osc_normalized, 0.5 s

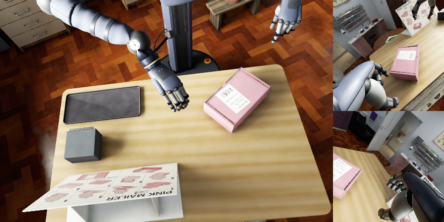R 591 -200 202, 24 9 -97, 89 37 26, 60, tips 15 9 124, 21 84 125, 4 85 125, -13 85 122, -28 87 109. L 453 215 208, 1 -20 -98, -91 40 -8, 40, tips 15 -9 124, 15 -84 125, 6 -43 74, -10 -40 66, -22 -39 59. Camera 1003 -280 943, -45 4 -89, 28 95 -10

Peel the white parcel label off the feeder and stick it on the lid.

done
